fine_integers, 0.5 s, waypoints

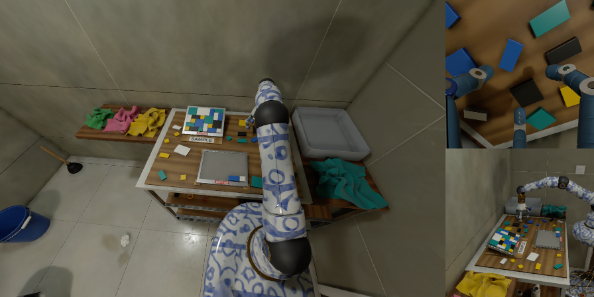R 649 26 86, -3 -1 -100, 86 51 -3, 75, tips 0 -45 146, 39 22 146, -39 23 147. Base. Head 6 53. Camera 14 159 703, 60 6 -80, 11 -99 0
64921,2629,8584,-15460,-27123,408,7451,0,-4519,14647,3893,2232,14637,-3948,2301,14653,0,0,0,1052,9223

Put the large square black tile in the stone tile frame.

70647,419,5357,-15629,-27368,89,7474,0,-4533,14648,3925,2243,14640,-3999,2333,14676,17,13,0,1052,9223
